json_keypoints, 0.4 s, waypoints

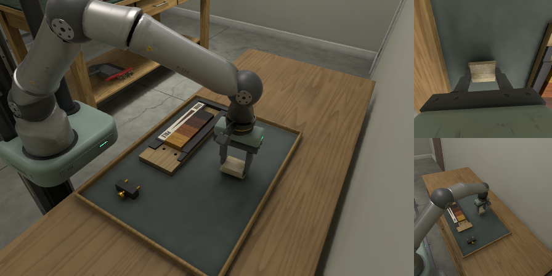R 618 156 42, 0 0 -100, -99 -11 0, 55. Camera 815 -337 578, -38 66 -65, 85 52 3
{"arm": {"points": [617.5, 155.9, 161.6, 655.1, 160.3, 41.7, 580.4, 152.3, 41.5]}}

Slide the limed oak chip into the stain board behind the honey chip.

{"arm": {"points": [555.8, 129.0, 194.5, 588.5, 131.3, 74.6, 523.5, 126.7, 74.5]}}
